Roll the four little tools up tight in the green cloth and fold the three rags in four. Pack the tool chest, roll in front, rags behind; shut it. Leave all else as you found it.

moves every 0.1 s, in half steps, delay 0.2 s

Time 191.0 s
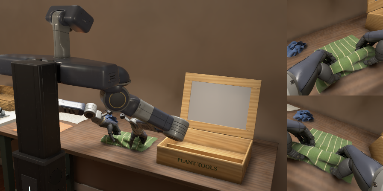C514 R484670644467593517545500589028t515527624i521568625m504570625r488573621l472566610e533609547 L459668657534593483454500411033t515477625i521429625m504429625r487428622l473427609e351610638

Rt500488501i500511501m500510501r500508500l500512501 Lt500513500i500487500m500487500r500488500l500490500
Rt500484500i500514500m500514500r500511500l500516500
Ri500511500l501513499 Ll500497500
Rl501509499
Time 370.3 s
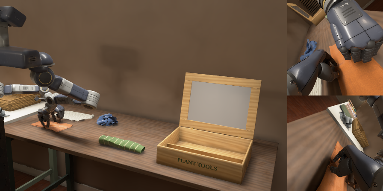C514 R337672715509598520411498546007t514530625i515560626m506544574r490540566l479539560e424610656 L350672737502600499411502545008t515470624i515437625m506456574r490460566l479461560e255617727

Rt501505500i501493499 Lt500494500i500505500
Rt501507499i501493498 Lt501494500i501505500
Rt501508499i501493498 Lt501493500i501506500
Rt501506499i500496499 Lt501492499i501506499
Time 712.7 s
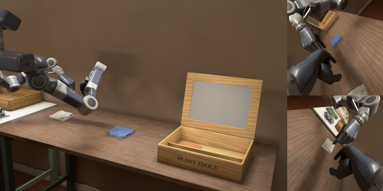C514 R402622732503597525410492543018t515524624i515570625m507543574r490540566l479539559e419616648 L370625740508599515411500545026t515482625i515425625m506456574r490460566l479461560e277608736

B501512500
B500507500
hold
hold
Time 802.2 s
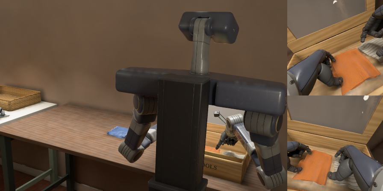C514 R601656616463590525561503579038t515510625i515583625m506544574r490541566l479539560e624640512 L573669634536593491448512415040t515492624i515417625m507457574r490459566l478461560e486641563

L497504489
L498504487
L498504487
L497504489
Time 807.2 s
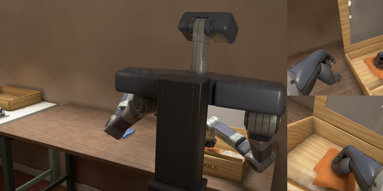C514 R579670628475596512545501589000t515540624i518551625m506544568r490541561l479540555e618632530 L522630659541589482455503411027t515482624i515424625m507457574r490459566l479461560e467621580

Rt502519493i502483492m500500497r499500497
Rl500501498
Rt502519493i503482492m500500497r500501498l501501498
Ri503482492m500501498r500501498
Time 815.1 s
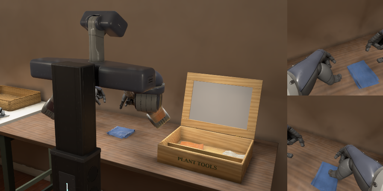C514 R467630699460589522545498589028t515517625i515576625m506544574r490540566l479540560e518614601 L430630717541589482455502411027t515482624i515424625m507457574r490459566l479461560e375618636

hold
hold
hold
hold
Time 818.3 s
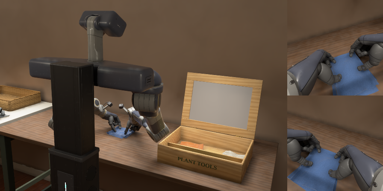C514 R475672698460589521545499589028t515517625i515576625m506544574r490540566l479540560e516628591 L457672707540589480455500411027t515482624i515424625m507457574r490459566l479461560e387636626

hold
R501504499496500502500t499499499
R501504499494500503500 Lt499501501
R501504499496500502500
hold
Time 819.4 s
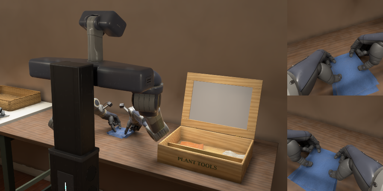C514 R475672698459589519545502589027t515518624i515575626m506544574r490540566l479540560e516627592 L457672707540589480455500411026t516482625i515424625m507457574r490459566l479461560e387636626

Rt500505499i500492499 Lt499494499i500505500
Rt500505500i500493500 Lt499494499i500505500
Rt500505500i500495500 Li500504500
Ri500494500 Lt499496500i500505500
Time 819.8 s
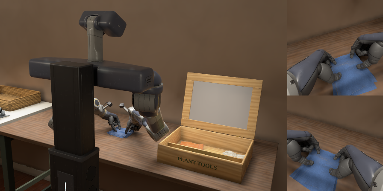C514 R475672698458589519545502589018t515523625i515568626m506544574r490540566l479540560e516627592 L457672707540589480455500411018t516477625i515431625m507457574r490459566l479461560e387636626

Rt499505500i500493500 Li500505500
Rt499505500i500493500 Lt499496500i500505500
Rt500506500i501493500 Lt498496500i500506500
Rt500506499i501492499 Lt498495500i500506500
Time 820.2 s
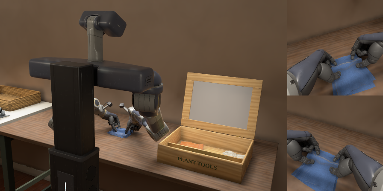C514 R475672698458589519545502589011t516527625i516563626m507544574r490540566l479540560e516627592 L457672707540589480455500411012t516473624i515435626m507457574r490459566l479461560e387636626

Rt500506500i501492499 Lt499495500i501506500
Rt499506499i501492498 Lt499495500i501507500
Rt499506500i501492498 Lt499494500i501507500
Rt499504499i500495499 Lt499494500i501508499
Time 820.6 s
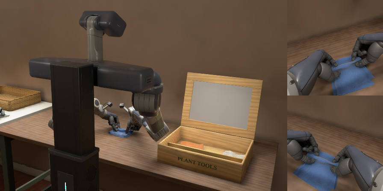C514 R475672698458589519545502589003t516532625i516556626m506544574r490540566l479540560e516627592 L457672707541589480455501411006t516470625i516441626m507457574r490459566l479461560e387636626

Rt500511497i502489497m500500499r500500499l500500499 Li501508498
Rt500518494i503482493m500500497r500500497l500500497 Lt499493498i501507498
Rt501522492i504479491 Lt499485496i502513496m500500498r500500498l500500498
Rm500500497r500500497 Lt500479493i503519493m500500497r500500497
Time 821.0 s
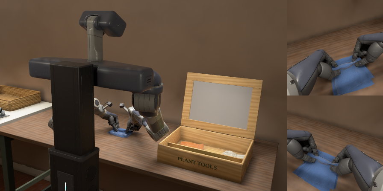C514 R475672698458589519545502589001t516533626i516554626m506544574r490540566l479540560e516627592 L457672707541589480455501411002t516468626i516445627m507457574r490459566l479461560e387636626

Rt501523492i504480491m500500497r500500497l501501498 Lt501476492i504521492m500500497l501500497
Rm500500497r500500497l501501498 Lm500500497r500500497l501499497
Rm500500497r500500497l501501498 Lt502475492i502518492m500500497r500500497
Rm500500497r500500497l500500498 Lm500500497r500500497l500500498
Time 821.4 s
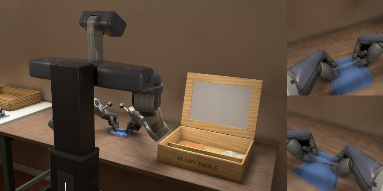C514 R475672698458589519545502589000t516534625i516553626m507544570r490540562l479540556e516627592 L457672707541589480455501411000t515467626i518451625m507457572r490459564l479461558e387636626

Rm500500497l500500498 Lm500500497r500500497l500500498
Rm500500497r500501497l500500498 Li503518492m500500497l500500498
Rm500500497l500500498 Lm500500497r500499497l500499498
Rl500501498 Lm500500497l500499498
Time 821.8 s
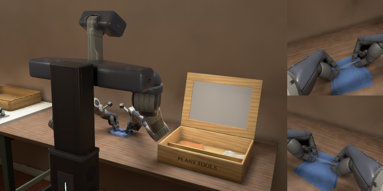C514 R475672698458589519545502589000t516534625i516553626m507544567r490540559l479541553e516627592 L457672707541589480455501411000t514466626i518451625m507457568r490460560l479460555e387636626

Rm500501498r499501499 Lr499499498l500499498
Rl500501499 Lm500499498r499499498
Rr500502499 Ll500499499
Lm500499499r500499499
Rr500502499 Lr500499499
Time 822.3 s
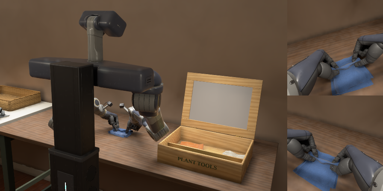C514 R475672698458589519545502589000t516534625i516553626m507545563r490541556l478542551e516627592 L457672707541589480455501411000t513466625i517451625m507456564r490458557l478459552e387636626

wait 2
R501498496 L498502496
R500490494 L500494494
R500482494501500499500 L498484493
R498472493 L497472492
R497466489504500498500 L495466490500500500500
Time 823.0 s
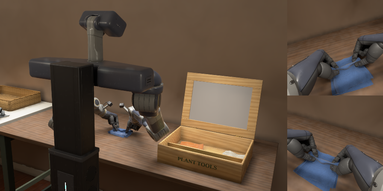C514 R475671698458589518545502589000t516534625i516553626m507545563r490543556l478542551e516627591 L457671707540589480455500411000t513465625i517451625m507455563r490457556l478458551e387636626

R497466489 L497464489
R497468486 L497466486e487494505
R495466485 L495468485
R494470483 L494470483
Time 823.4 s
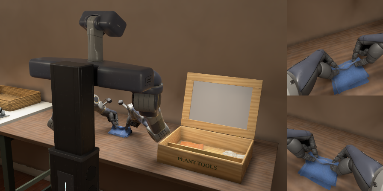C514 R474665696459589520545500589000t516535625i516553626m507545563r490543556l478542551e517628591 L456665705540589480455500411000t513465625i517451625m507455563r490457556l478458551e386636626

R494470483e508496500 L492470482
R494470480e508496500 L492470482
R494468480e506498500 L495468482
R495470482 L495468482
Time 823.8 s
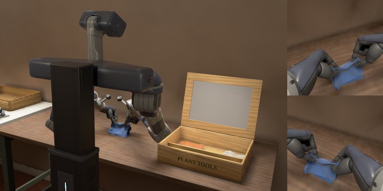C514 R473659693460589520545500589000t516535625i516553626m507545563r490543556l478542551e518628590 L455659702540589480455500411000t513465625i517451625m507455563r490457556l478458551e384636625

R498470482 L497470483
R501470482 L501470482
R502470483 L504468481
R502472483 L502470483
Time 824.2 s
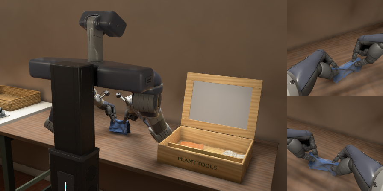C514 R471652690459589520545500589000t516535625i516553626m507545563r490543556l478542551e520628590 L453652699540589480455500411000t513465625i517451625m507455563r490457556l478458551e382635624

R502476486 L502476486
R502482489 L501482490
R503486491 L503486491
R503492494
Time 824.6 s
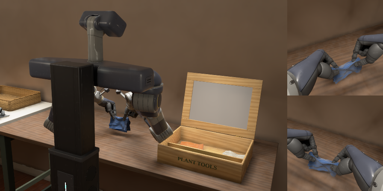C514 R472647687459589520545500589000t516535625i516553626m507545563r490543556l478542551e520628589 L454646696540589480455500411000t513465625i517451625m507455563r490457556l478458551e382635624

hold
hold
R500498497
hold
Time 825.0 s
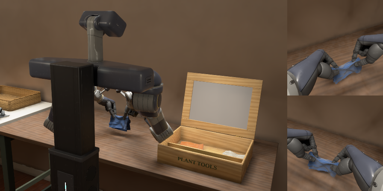C514 R472645686459589520545500589000t516535625i516553626m507545563r490543556l478542551e521628589 L454645695540589480455500411000t513465625i517451625m507455563r490457556l478458551e382635625

hold
L500498497
hold
hold
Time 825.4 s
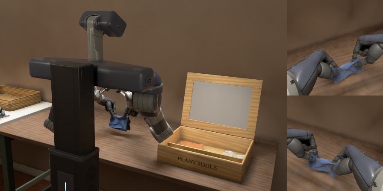C514 R472645686459589520545500589000t516535625i516553626m507545563r490543556l478542551e521628589 L454645695540589480455500411000t513465625i517451625m507455563r490457556l478458551e382635625

R504492496 L503492494
R507484493 L505484491
R510472490 L510474490
R511464488 L512464490
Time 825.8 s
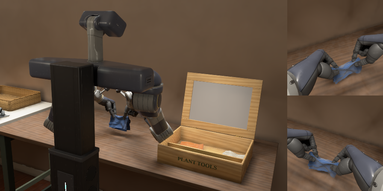C514 R472644686459589520545500589000t516535625i516553626m507545563r490543556l478542551e521628589 L454644695540589480455500411000t513465625i517451625m507455563r490457556l478458551e382635625

R514460488 L514458488
R517458485 L515456484e495480523
R518458484 L518458484
R519460482e517488505 L519460482
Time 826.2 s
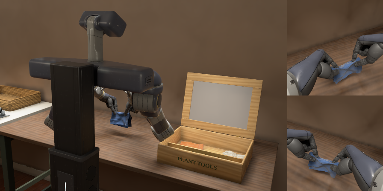C514 R474638684459589520545500589000t516535625i516553626m507545563r490543556l478542551e522627590 L456638693540589480455500411000t513465625i517451625m507455563r490457556l478458551e382633628

R522464482 L522462482
R526468481 L526466481
R529472478 L530474479
R533476476 L533478476
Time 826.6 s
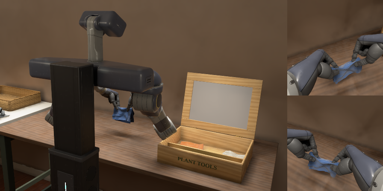C514 R477630681459589520545500589000t516535625i516553626m507545563r490543556l478542551e525625590 L460630690540589480455500411000t513465625i517451625m507455563r490457556l478458551e382629632

R537480475 L536480473
R539482473 L539482473
R539484473 L539482473
R537484475 L537482475
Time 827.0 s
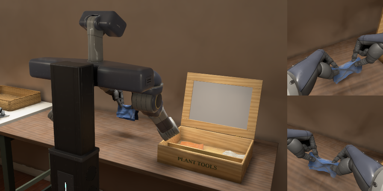C514 R485624676459589520545500589000t516535625i516553626m507545563r490543556l478542551e529625588 L467624685540589480455500411000t513465625i517451625m507455563r490457556l478458551e384627636

R537482475 L537482475e516486521
R537482475 L537484475e516484521
R536484476 L536484476
R530486479e519498488 L530486479
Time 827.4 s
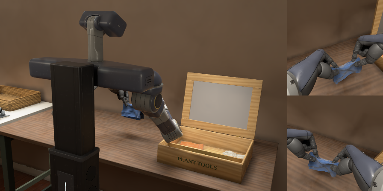C514 R493621671459589520545500589000t516535625i516553626m507545563r490543556l478542551e532627585 L475621680540589480455500411000t513465625i517451625m507455563r490457556l478458551e388625640

R524488484 L524488484
R517492488 L515492487
R508494491 L508494491
hold
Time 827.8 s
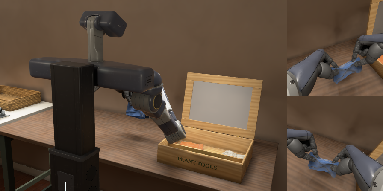C514 R499618667459589520545500589000t516535625i516553626m507545563r490543556l478542551e536627582 L482618676540589480455500411000t513465625i517451625m507455563r490457556l478458551e392623643

hold
hold
hold
L499500499
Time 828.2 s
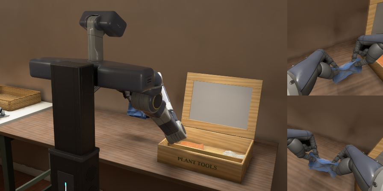C514 R501617666459589520545500589000t516535625i516553626m507545563r490543556l478542551e536627582 L483617675540589480455500411000t513465625i517451625m507455563r490457556l478458551e393622644

hold
hold
hold
B500499500
B500495500
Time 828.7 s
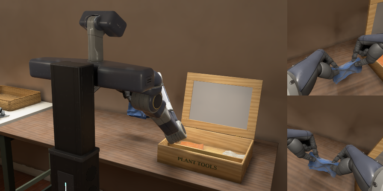C514 R501617666459589520545500589000t516535625i516553626m507545563r490543556l478542551e536627582 L483617675540589480455500411000t513465625i517451625m507455563r490457556l478458551e393622643

L500498497 B499486500
B499476500
B498467500
B498459500
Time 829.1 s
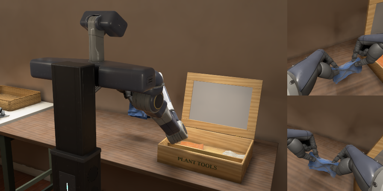C514 R503617665460589520545500589000t516535625i516553626m507545563r490543556l478542551e539627580 L485618674541589479455500411000t513465625i517451625m507455563r490457556l478458551e395622642

B498452501
B498446501
B497441501
B497437500
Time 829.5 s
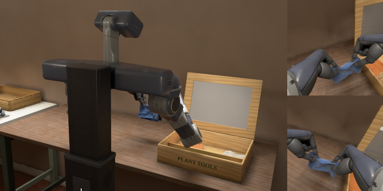C514 R520617655459589520545500589000t516535625i516553626m507545563r490543556l478542551e554627572 L503617664540589480455500411000t513465625i517451625m507455563r490457556l478458551e410622634

B497433500
B497431500
B496431501
B496432501
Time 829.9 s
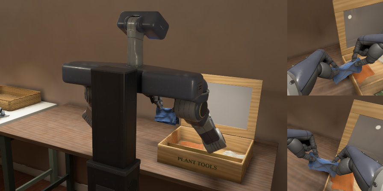C514 R545617641459589520545500589000t516535625i516553626m507545563r490543556l478542551e577627559 L527617650540589480455500411000t513465625i517451625m507455563r490457556l478458551e434622620

B497434501
B497438500
R500500500 B497443500
B498448500
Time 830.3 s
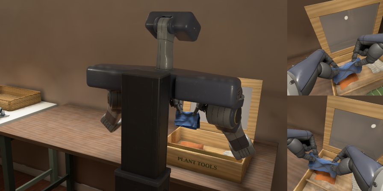C514 R567617628459589520544500590000t516535625i516553626m507545563r490543556l478542551e603627544 L550617637540589480455500410000t513465625i517451625m507455563r490457556l478458551e459622605

B498455501
B498462501
B499471500
B499480500
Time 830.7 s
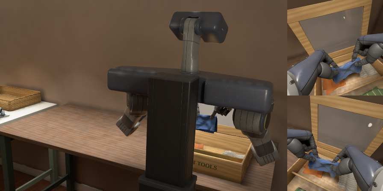C514 R588617617459589520544500590000t516535625i516553626m507545563r490543556l478542551e623627533 L570617626540589480456500410000t513465625i517451625m507455563r490457556l478458551e479622594

B499489500
hold
hold
hold
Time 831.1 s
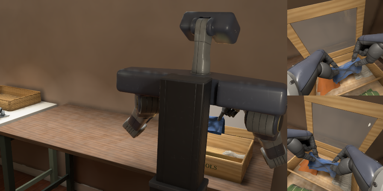C514 R596617612459589520544500590000t516535625i516553626m507545563r490543556l478542551e632627528 L578617621540589480456500410000t513465625i517451625m507455563r490457556l478458551e488622589

hold
hold
R503506494 L503504494
R501512493 L501514493
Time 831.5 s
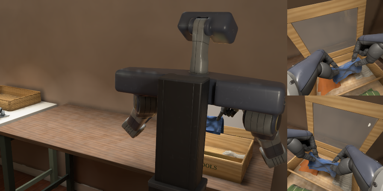C514 R595617613459589520544500590000t516535625i516553626m507545563r490543556l478542551e632627528 L577617622540589480456500410000t513465625i517451625m507455563r490457556l478458551e488622589

R500520492 L498522493
R498528490 L498528490
R500532489 L500530489
R500534489 L500534489
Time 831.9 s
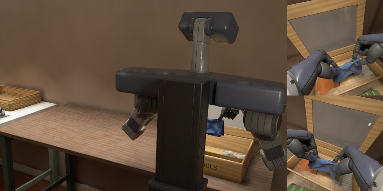C514 R596620612459589520544500590000t516535625i516553626m507545563r490543556l478542551e631629526 L578620621540589480456500410000t513465625i517451625m507455563r490457556l478458551e487625587

R500534489 L501534490
R500534489 L500534489
R502534489500502500500 L500534489500502500500
R501536490 L500534489
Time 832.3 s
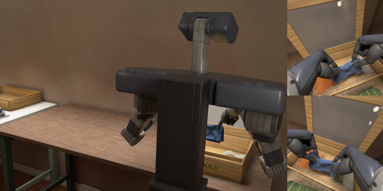C514 R595628610459589520544500590000t516535625i516553626m507545563r490543556l478542551e629634521 L578628619540589480456500410000t513465625i517451625m507455563r490457556l478458551e487630582

R498536490 L500536492e495516476
R500534492501500499500 L500536492e494516475
R501534493 L500534494503500500500e496518472
R500536494504500498500 L500534494504500498500e499520469
